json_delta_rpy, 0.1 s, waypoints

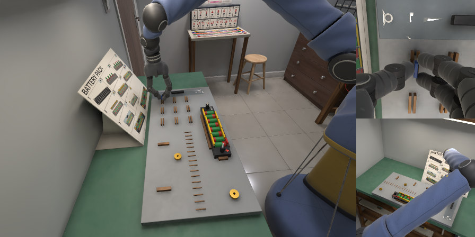R 618 -754 884, -6 3 -100, -87 49 6, 2, tips 0 -13 177, 15 12 179, -15 12 179. Base. Camera 930 -92 1332, -40 -66 -64, -83 55 -5

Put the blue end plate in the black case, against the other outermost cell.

{"arm": {"position": {"x": 0.0, "y": -0.1, "z": -0.4}, "grip": 0.00, "thumb": {"thumb_x": 0.0, "thumb_y": 7.2, "thumb_z": -3.7}, "index": {"index_x": 0.0, "index_y": -5.3, "index_z": -2.8}, "middle": {"middle_x": 0.0, "middle_y": -5.4, "middle_z": -2.8}}}
